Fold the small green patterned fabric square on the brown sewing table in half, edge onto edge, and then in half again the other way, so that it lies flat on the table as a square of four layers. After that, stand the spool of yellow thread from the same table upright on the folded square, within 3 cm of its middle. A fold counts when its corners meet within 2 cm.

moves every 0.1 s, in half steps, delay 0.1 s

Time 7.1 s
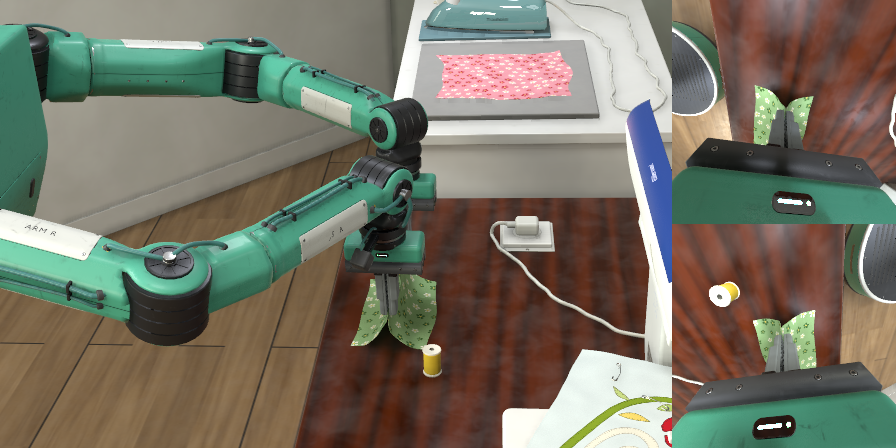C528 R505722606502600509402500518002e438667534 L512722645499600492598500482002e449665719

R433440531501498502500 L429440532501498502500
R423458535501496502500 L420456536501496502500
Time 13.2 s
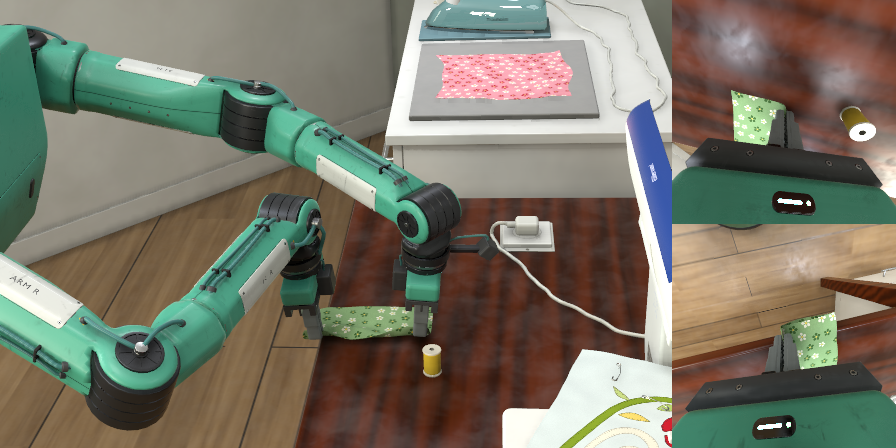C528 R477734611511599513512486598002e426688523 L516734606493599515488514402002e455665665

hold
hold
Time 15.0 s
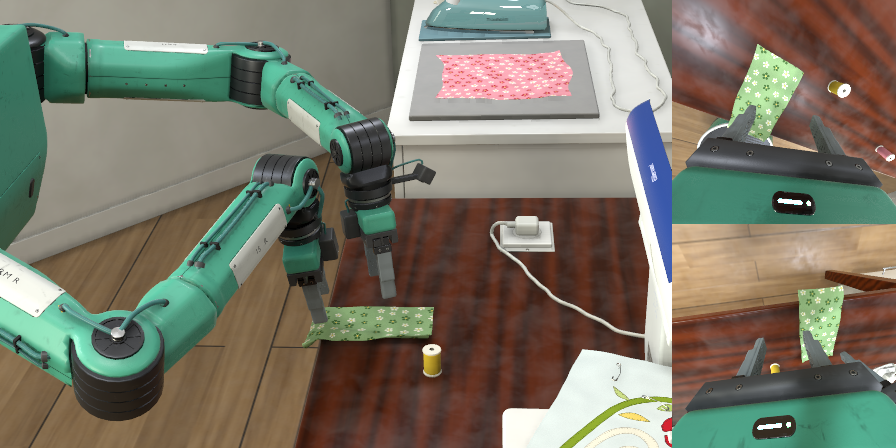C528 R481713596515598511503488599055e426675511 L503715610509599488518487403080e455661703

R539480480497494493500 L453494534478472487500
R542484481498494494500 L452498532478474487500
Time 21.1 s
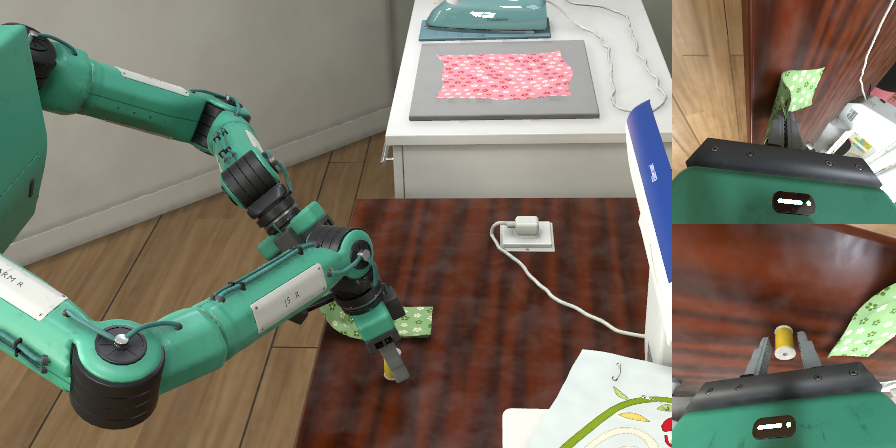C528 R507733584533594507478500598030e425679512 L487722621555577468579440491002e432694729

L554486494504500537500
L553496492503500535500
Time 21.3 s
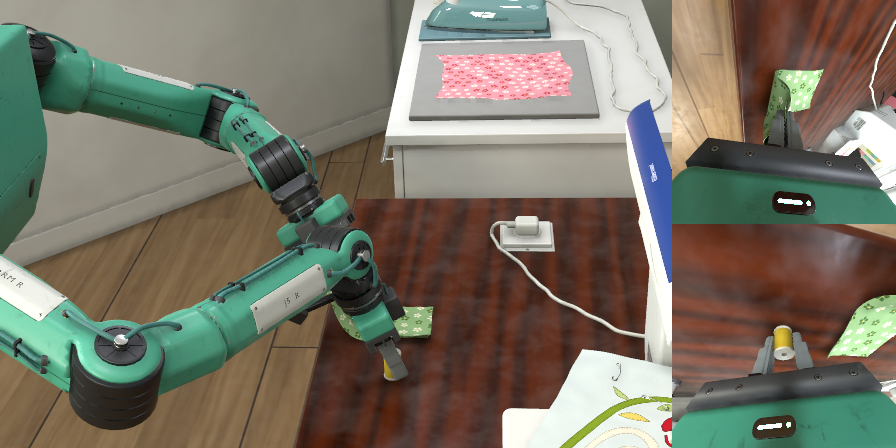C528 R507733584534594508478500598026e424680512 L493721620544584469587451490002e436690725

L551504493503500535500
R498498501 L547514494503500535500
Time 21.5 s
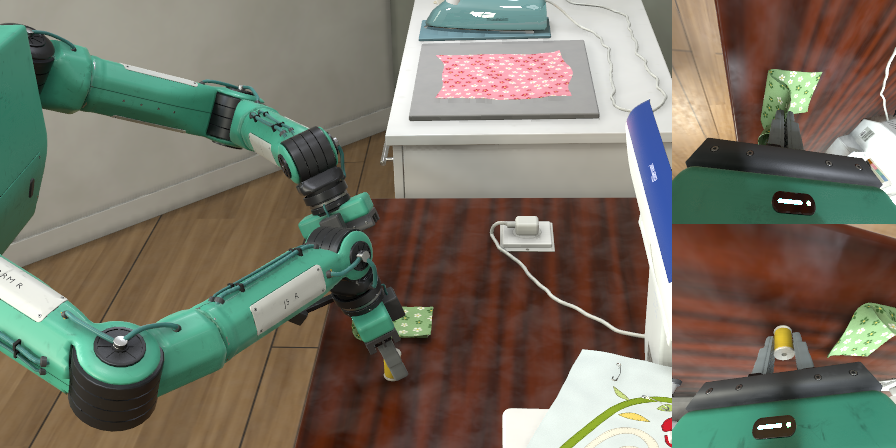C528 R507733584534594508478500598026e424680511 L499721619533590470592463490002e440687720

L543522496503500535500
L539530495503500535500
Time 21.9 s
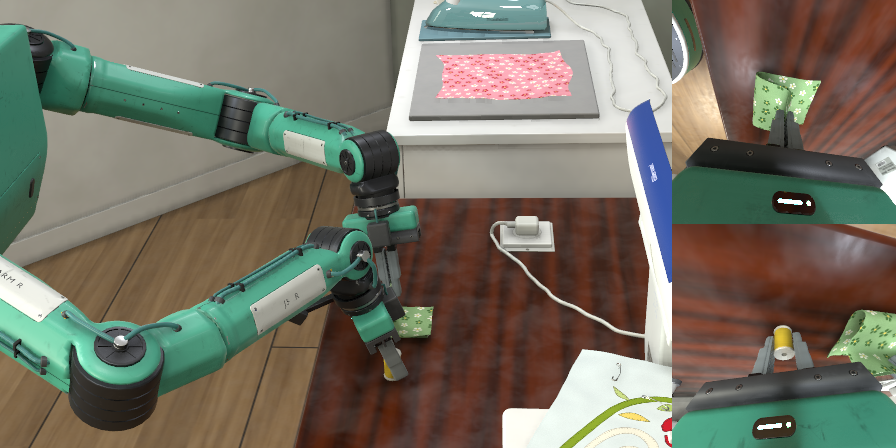C528 R507733584534594508478500598026e424680511 L508727618508596473599489489002e446685709

L513534499502498527500
L504526499502500521500
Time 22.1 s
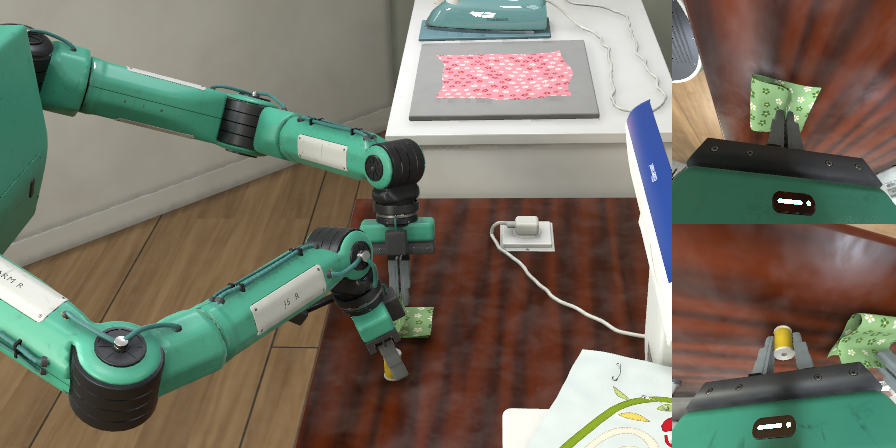C528 R507733584534594508478500598026e424680511 L510730618497597474599500489002e448684703

L500514500501500514500
L498506501
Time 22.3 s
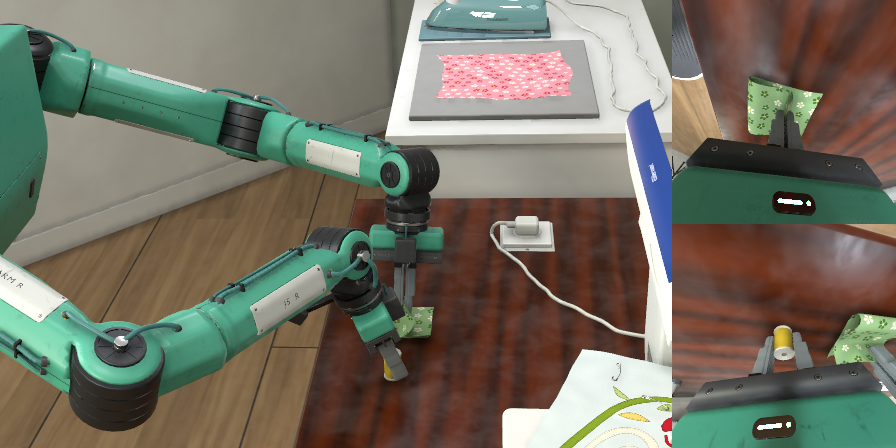C528 R507733584534594508478500598026e424680511 L510733618490596475599507489002e449684698

hold
hold
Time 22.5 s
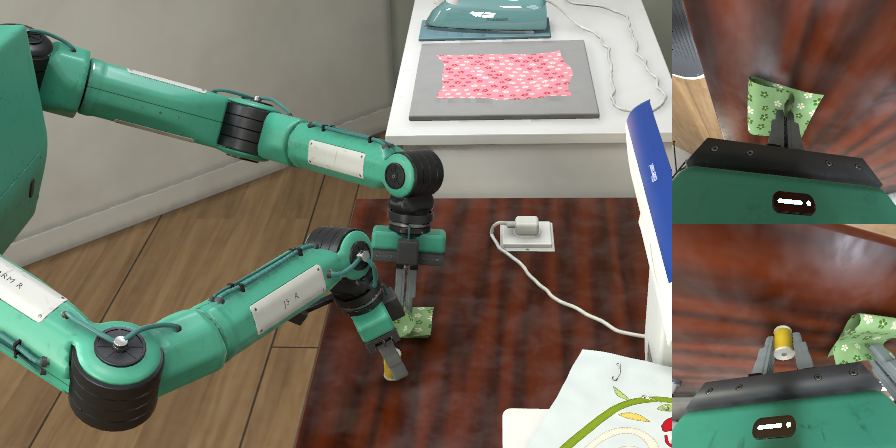C528 R507733584534594508478500598026e424680511 L511733618489596475599509489002e449684697

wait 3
R499498503
hold
hold
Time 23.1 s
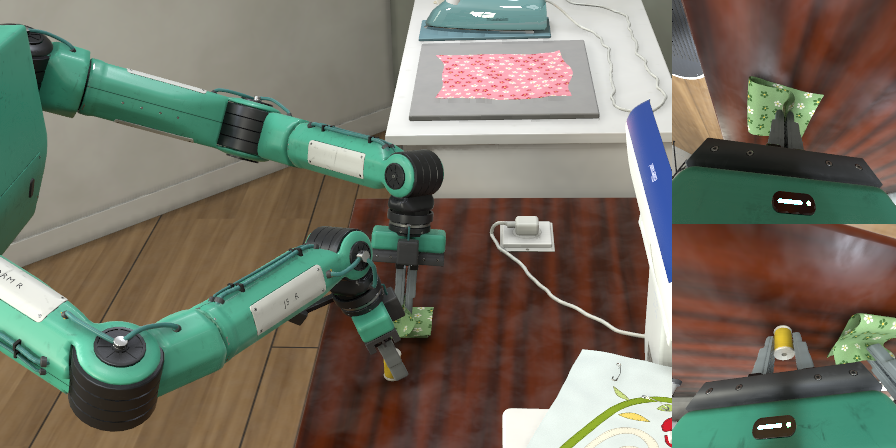C528 R507733584534594508478500598026e424680511 L511733618489596475599509489002e449684697

hold
L496490501
L494478502
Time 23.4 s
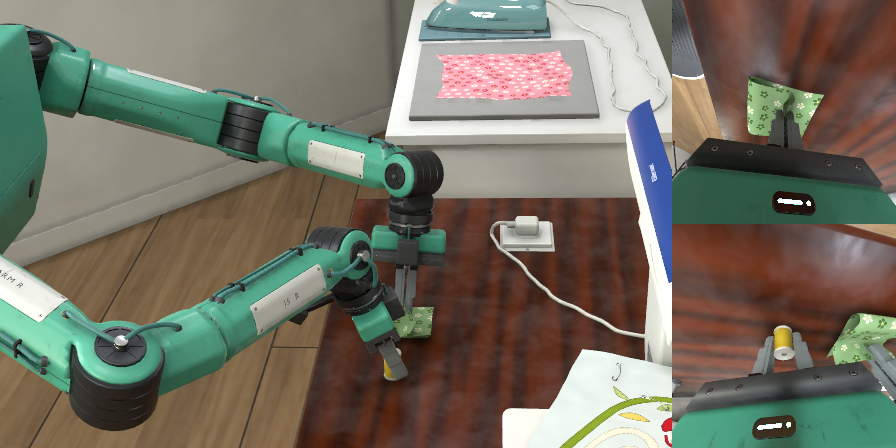C528 R507733584534594508478500598026e424680512 L511733618489596475599509489002e449684697

L503468501
L513472499
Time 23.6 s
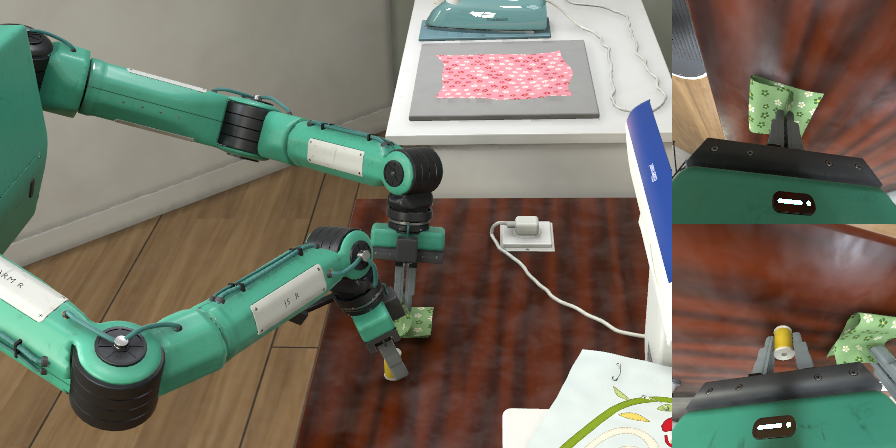C528 R507733584534594508478500598026e424680512 L510732618489596475599509490002e449684697

L516496498
L514524499
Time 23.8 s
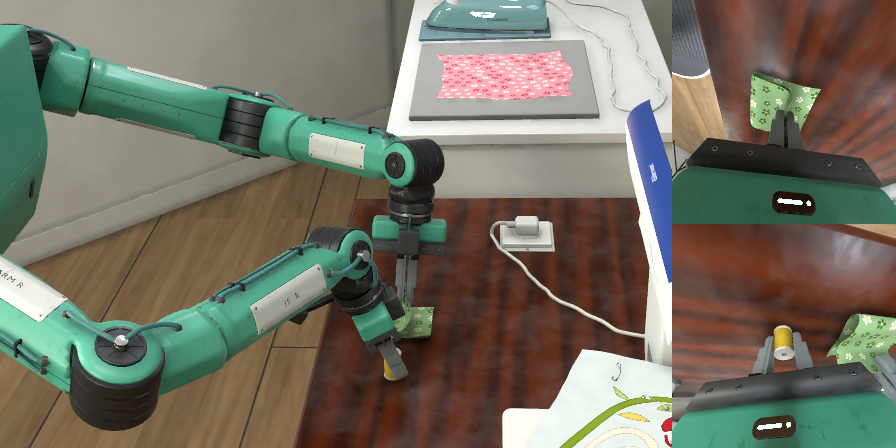C528 R507733584534594508478500598026e424680512 L512728618489596475599509489002e450682697

L509530501
L503520501
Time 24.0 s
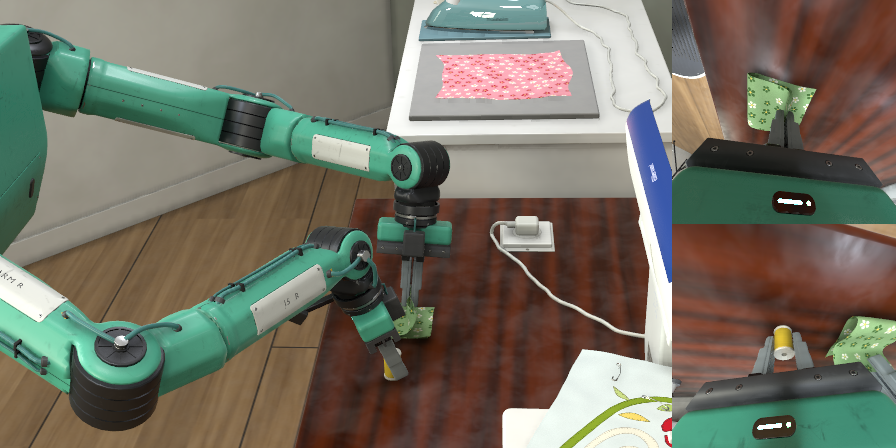C528 R507733584534594508478500598026e424680512 L513731618489596475599509489002e450682695

L500508500
hold
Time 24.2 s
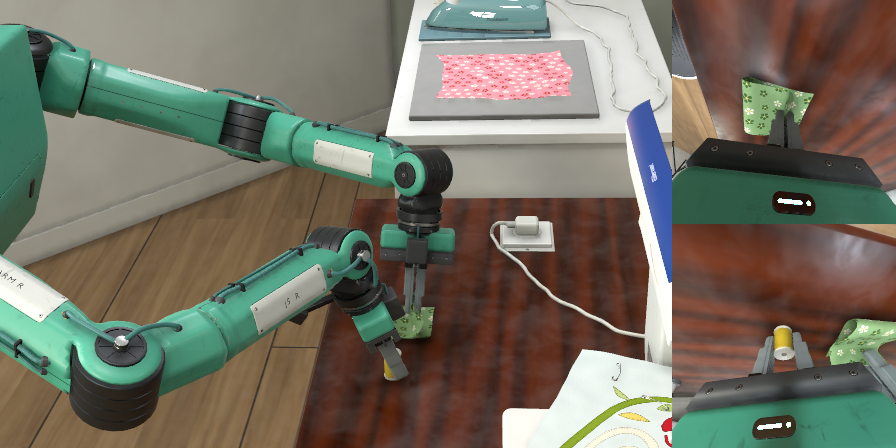C528 R507733584534594508478500598026e424680512 L514733618489596475599509489002e450683694

hold
L498502501500500500514
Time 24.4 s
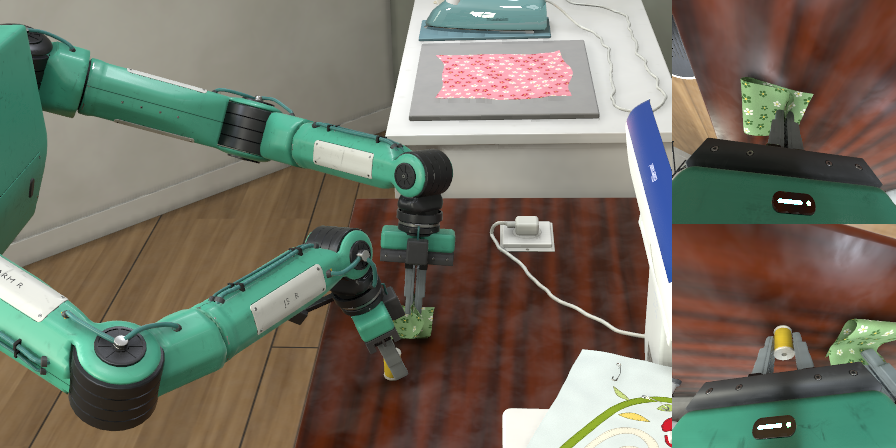C528 R507733584534594508478500598026e424680512 L514733618489596475599509489002e450683694

hold
L496500501
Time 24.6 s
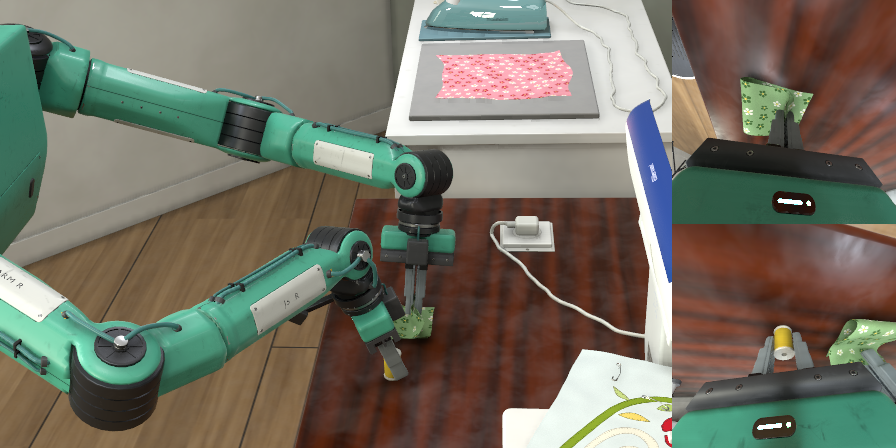C528 R507733584534594508478500598026e424680512 L514733618489596475599509489008e450683694

hold
L500496500
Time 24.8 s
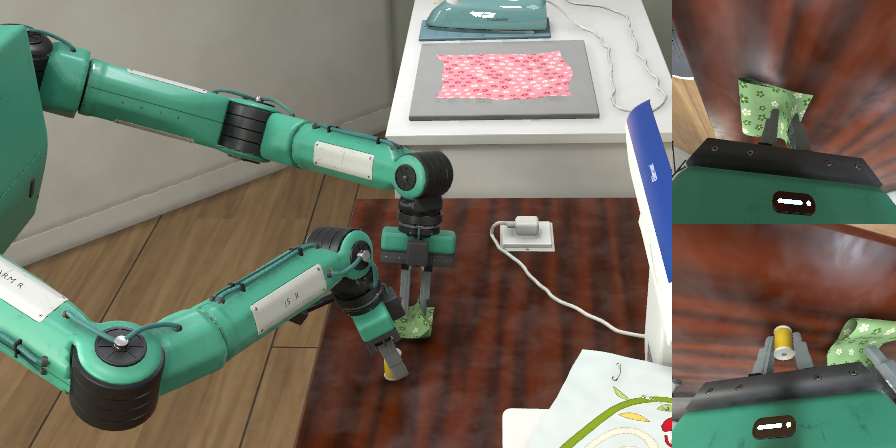C528 R507733584534594508478500598026e424680512 L514734618489596475599509489016e450683694

L510490498499500492500
L521482498500500483500e504486505
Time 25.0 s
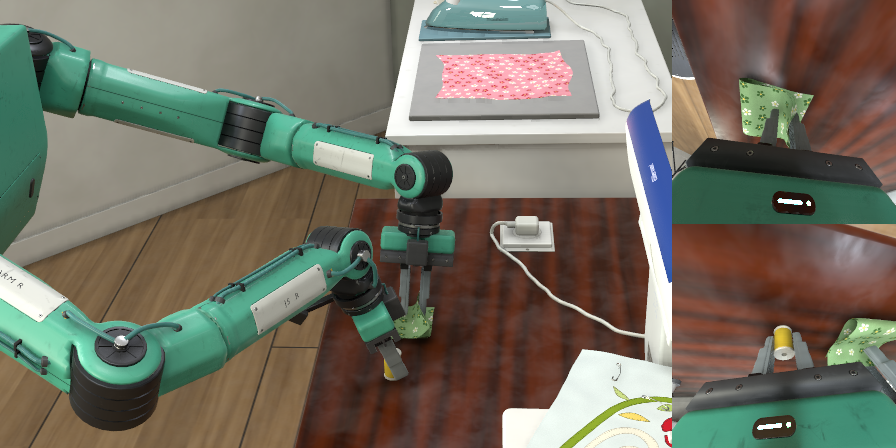C528 R507733584534594508478500598026e424680512 L514734618489596475599509489016e450683694

L532466498498500473500
L535454497498498468500
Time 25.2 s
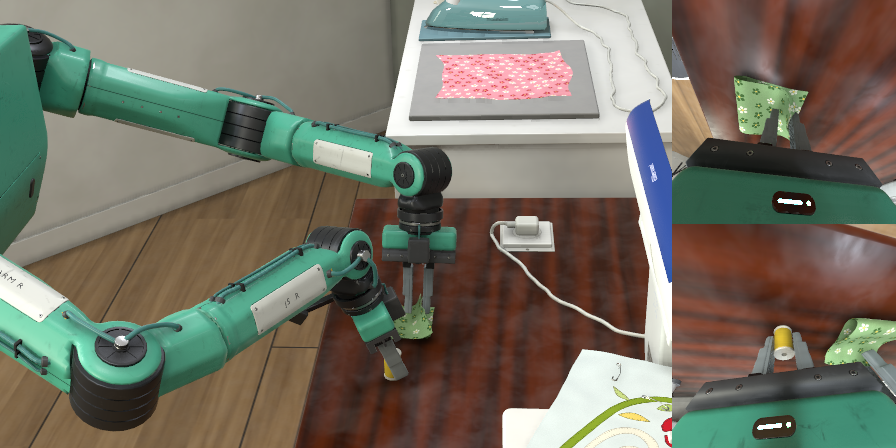C528 R507733584534594508478500598026e424680512 L516732617494597475599503489016e450682695

L523456497498490479500
L505468496500480494539
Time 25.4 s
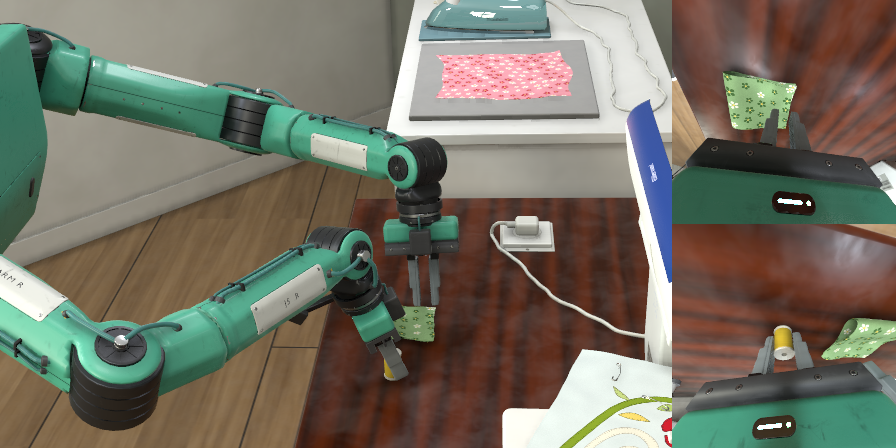C528 R507733584534594508478500598026e424679512 L519729617502597474599495489016e451680697

L494476496501470502500
L488476496500464504500
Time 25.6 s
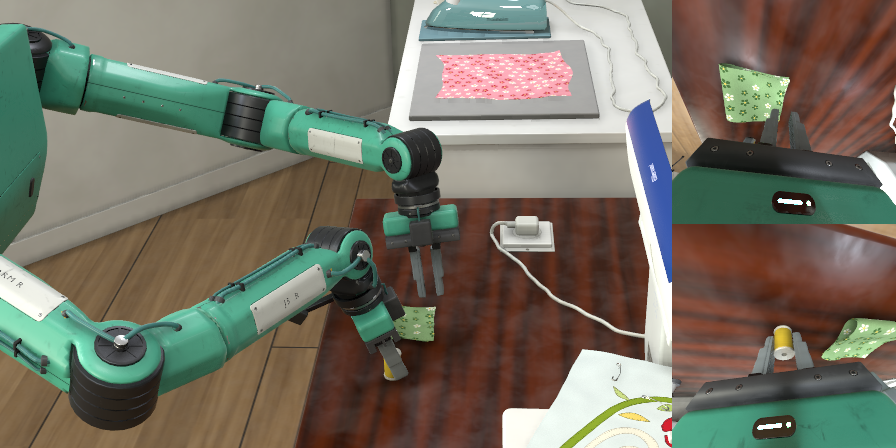C528 R507733584534594508478500598026e424679512 L521724617510596474599489496022e451679698

L482476498500462504500
L478480500500462504500
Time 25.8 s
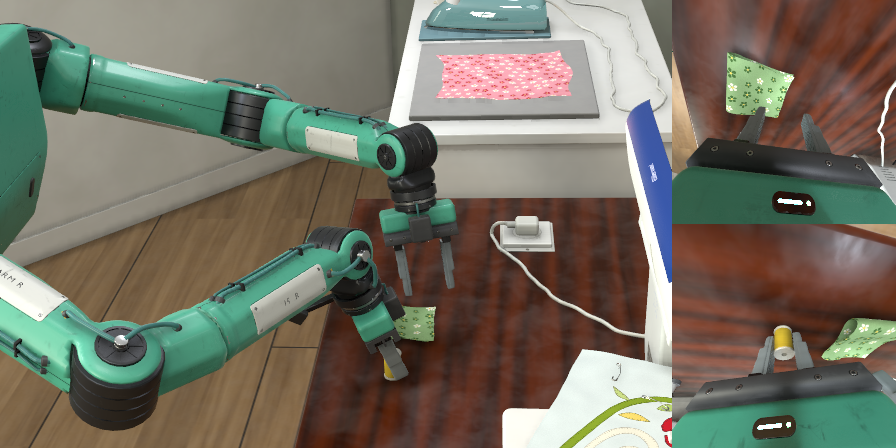C528 R507733584534594508478500598026e424679512 L521722616512596476599490509055e451679698

L476484499502462506500
L474488500502462506500
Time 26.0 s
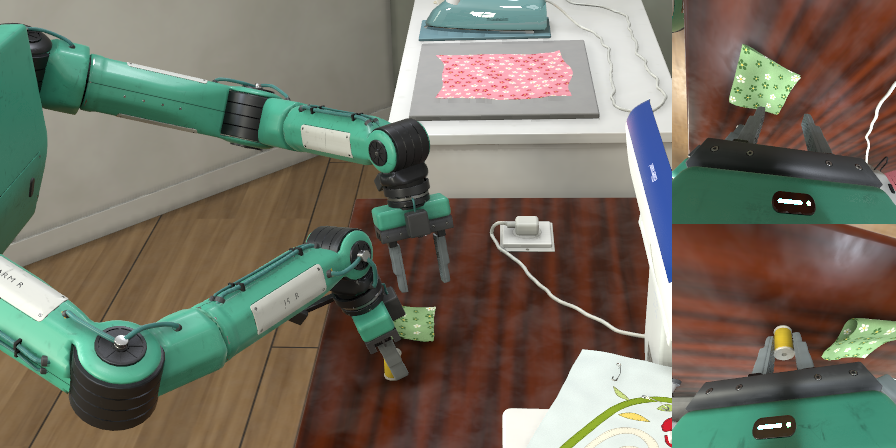C528 R507733584534594508478500598026e424679512 L519720616514596477597492523055e450680699

L471490498500462504500
L472492500500462504500
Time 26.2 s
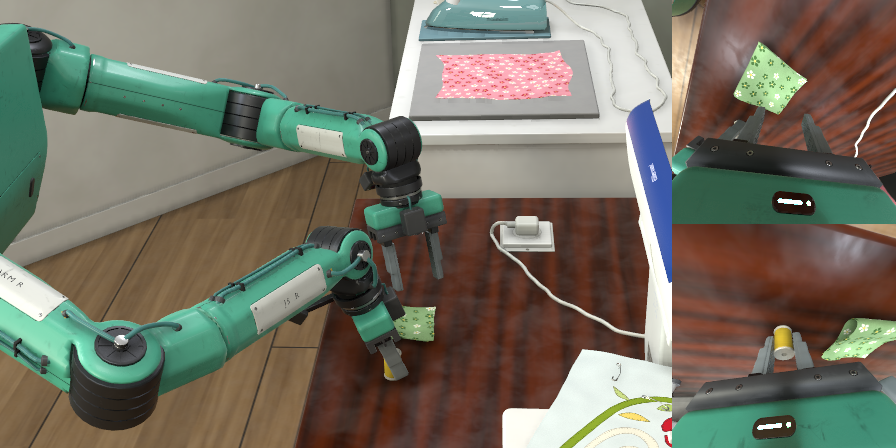C528 R507733584534594508478500598026e424679512 L516719616515597480593493536055e450680700

L472496500500462506500
L470498499500462506500e497508499
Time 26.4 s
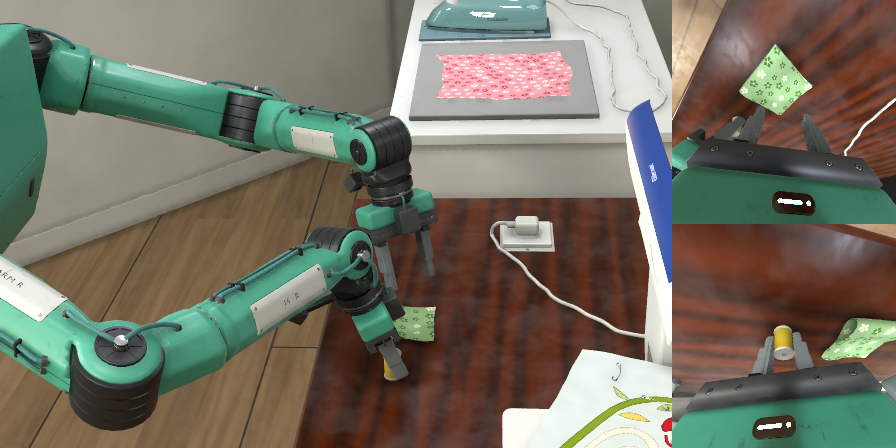C528 R507733584534594508478500598026e424679512 L513718616516597482587495549055e450681701

L470502501501462504500e498506501
L470504501501462504500
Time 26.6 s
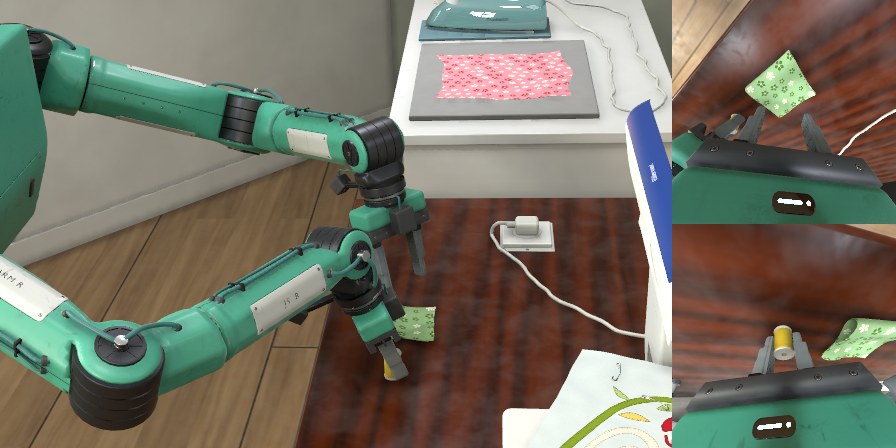C528 R507733584534594508478500598026e424680512 L510718616516597484579497561055e449682701

L473508502500462506500
L473510502500460506500
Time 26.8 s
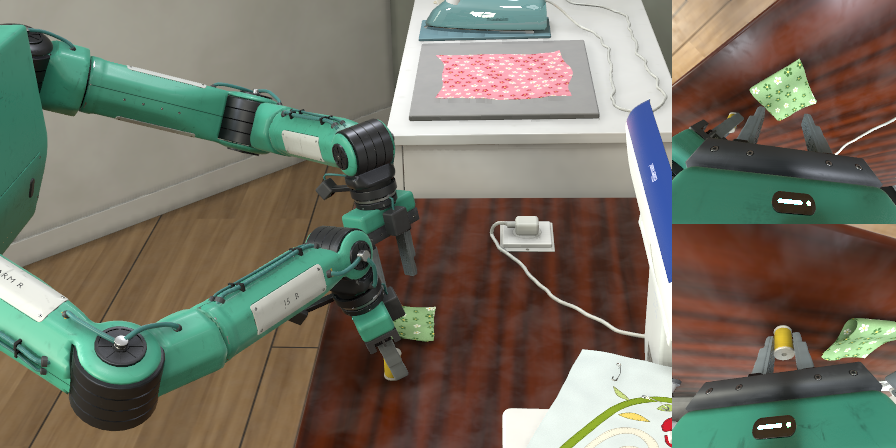C528 R507733584534594508478500598026e424680512 L508719616517598487570497571055e449683701

L475512501501460504500
L477516501501462504500
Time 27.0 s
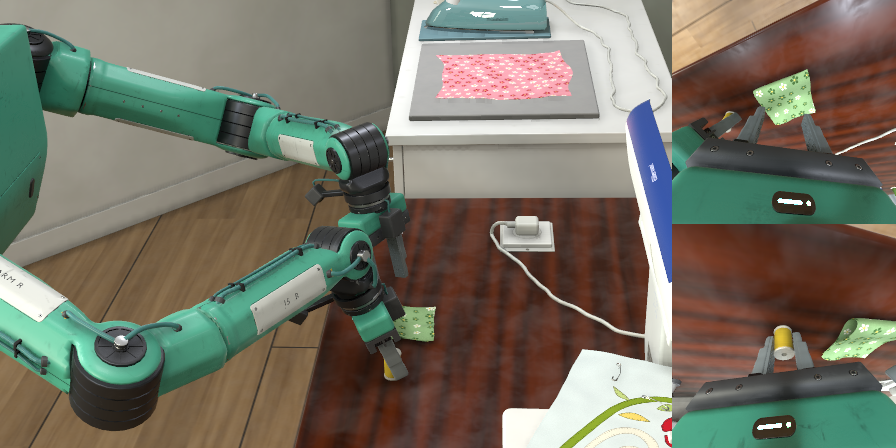C528 R507733584534594508478500598026e424680512 L505720617517598489559499581055e448685701

L479520502500462504500
L482522503500462504500
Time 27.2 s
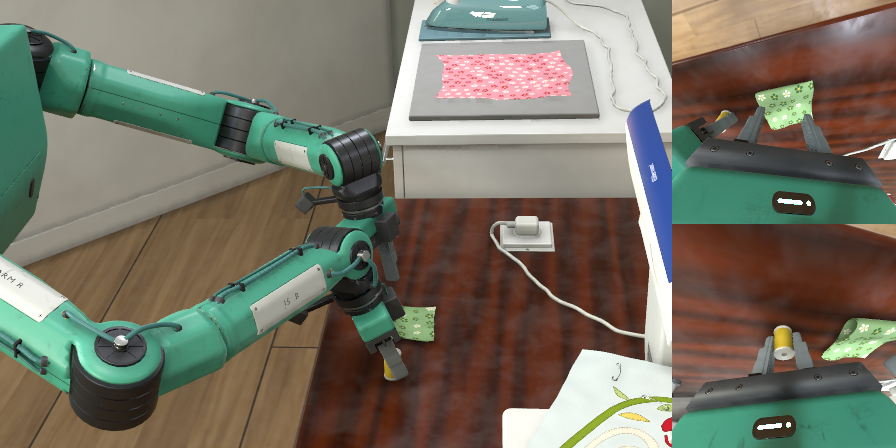C528 R507733584534594508478500598026e424680512 L503722617517598492547499588055e447687700

L486524503500462506500
L490524502502464506500
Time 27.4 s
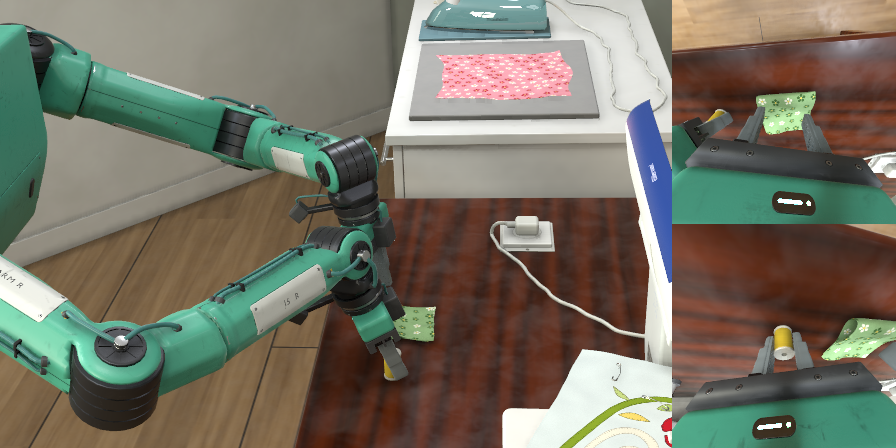C528 R507733584534594508478500598026e424680512 L501724617516598494538500593055e446689699

L494522500501470504500
L496520500501478502500
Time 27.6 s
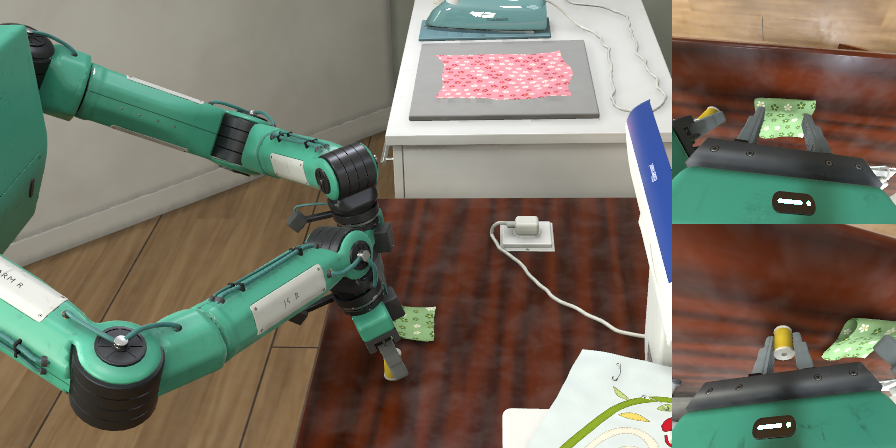C528 R507733584534594508478500598026e424680512 L500726617515599496524500597055e445691698

L499526503500488500500
L497538503
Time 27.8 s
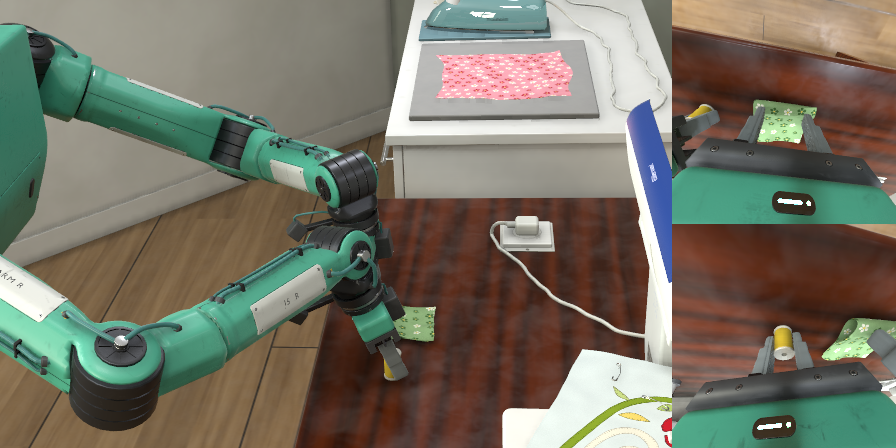C528 R507733584534594508478500598026e424680512 L500729617514599499513500599055e445693697

L498534501
L498522501
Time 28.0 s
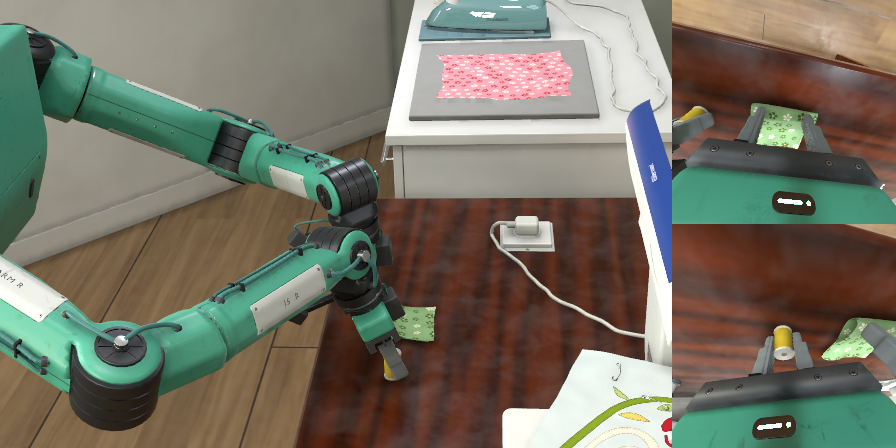C528 R507733584534594508478500598026e424680512 L500733617514599499511500599055e444694697

hold
L499502503
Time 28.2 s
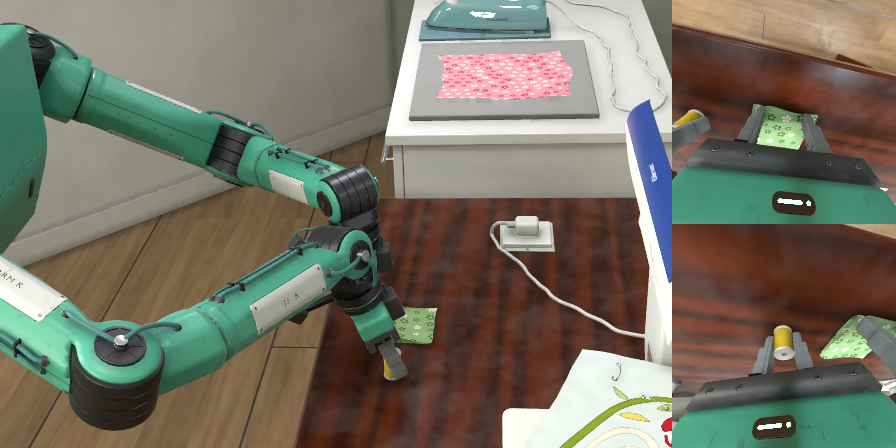C528 R507733584534594508478500598026e424680512 L500735617514599499511500599055e443695697

L498472507
L498444516e511476513
